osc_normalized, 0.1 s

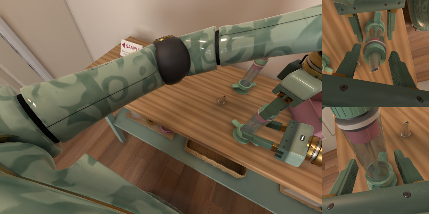R 478 -120 62, 24 89 -38, 97 -26 -1, 62. L 476 -121 162, 1 1 -100, -83 56 0, 48. Base. Head 29 54. Camera 177 35 435, 51 28 -81, 48 -88 0

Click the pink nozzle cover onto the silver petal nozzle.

[-0.012, -0.040, 0.016, 0.000, 0.000, 0.000, -0.12, -0.001, -0.002, 0.043, 0.002, 0.000, -0.004, 0.00, 0.000, 0.000, 0.000, 0.000, 0.000]
